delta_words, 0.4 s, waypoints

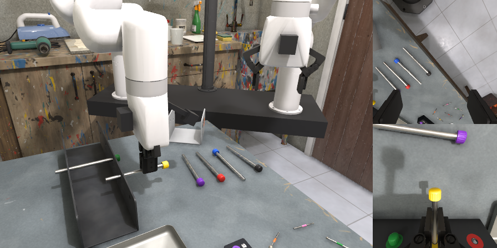R -75 315 484, -3 100 -2, 44 0 -90, 7. L 213 192 612, 0 100 0, 98 0 -21, 89. Camera 389, 0 43 90, 100 -1 0

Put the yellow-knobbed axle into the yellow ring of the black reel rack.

R left 33 near 16 tipaway 0 close 7 L right 0
